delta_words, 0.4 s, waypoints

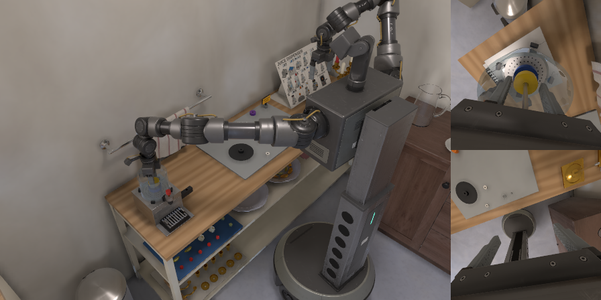R 422 919 1575, 0 100 0, 79 0 61, 110. L -359 1167 1132, 0 100 0, -4 0 100, 57. Base. Camera 2094, -2 66 75, 100 4 0

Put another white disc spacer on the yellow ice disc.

R right 0 L up 19 tipaway 0 B500500500
